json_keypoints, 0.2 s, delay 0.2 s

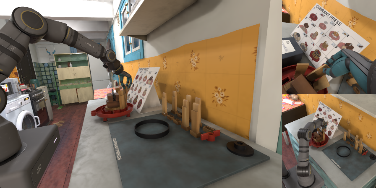R 515 369 162, -5 23 -97, 96 27 2, 4, tips 12 30 104, 18 46 106, 4 47 105. Base. Camera 356 -433 282, 29 93 -20, 95 -31 -8
{"arm": {"points": [520.2, 341.0, 279.0, 503.2, 365.6, 162.1, 526.2, 371.9, 162.6], "thumb": [12.4, 30.2, 104.2], "index": [18.0, 46.0, 105.7], "middle": [3.7, 47.1, 105.0]}, "base": [0.0, 0.0, 0.000]}

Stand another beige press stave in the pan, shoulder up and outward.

{"arm": {"points": [485.3, 376.7, 282.4, 488.2, 382.3, 162.2, 507.2, 388.2, 164.6], "thumb": [15.4, 40.2, 101.2], "index": [17.3, 39.0, 103.2], "middle": [4.0, 43.2, 102.9]}, "base": [0.0, -0.1, 0.000]}
